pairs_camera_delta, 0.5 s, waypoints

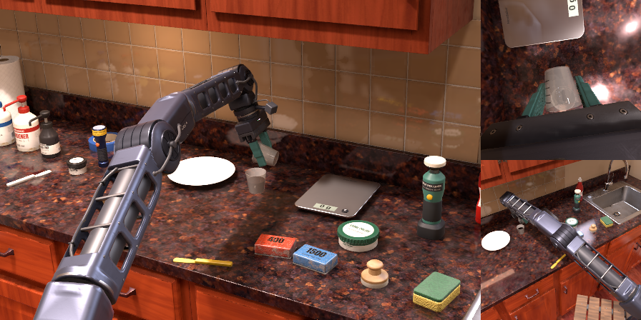R 70 -7 2092, 38 90 24, -39 39 -83, 53. Camera 947, -5 -91 -40

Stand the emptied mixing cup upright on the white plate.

position x=-59 y=-14 z=+7 rotation rx=+16.3 ry=-3.8 rz=+30.2 grip=-2
